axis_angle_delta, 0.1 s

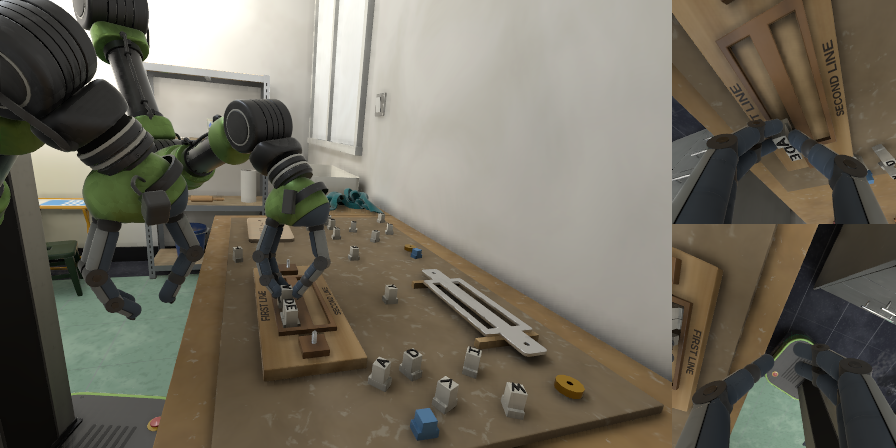R 404 -293 895, 0 0 -100, -72 -69 0, 21, tips 0 -19 145, 12 18 146, -12 18 146. L 545 -192 866, -4 -25 -97, 97 -22 2, 7, tips 0 13 145, 12 -10 146, -12 -13 147. Base. Camera 596 -625 1080, 2 96 -27, 100 0 7

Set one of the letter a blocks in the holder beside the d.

right gripper: 2.1; thumb: 0.0 0.0 0.0; index: 0.0 0.0 0.0; middle: 0.0 0.0 0.0
left position: 0.2 -0.5 0.1; rotation: 0.26 -0.63 -0.73 0.7; gripper: 0.0; thumb: 0.0 -0.3 -0.1; index: 0.0 0.0 0.0; middle: 0.0 0.5 -0.2
base: 0.0 0.0 0.0
